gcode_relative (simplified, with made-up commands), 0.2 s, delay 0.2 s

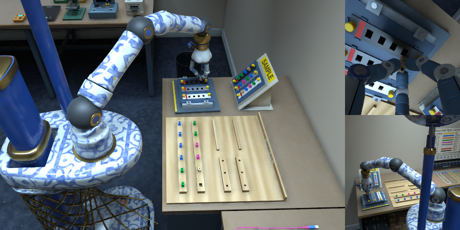R 489 431 97, 3 -1 -100, 100 6 3, 9, tips 0 -12 146, 12 7 146, -11 6 147. Base. Camera 349 -694 962, 0 70 -71, 100 -1 -1

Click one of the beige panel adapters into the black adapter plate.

G91 G1 X0.1 Y-0.2 Z-3.7 A0.0 B0.0 C0.0 S0.0
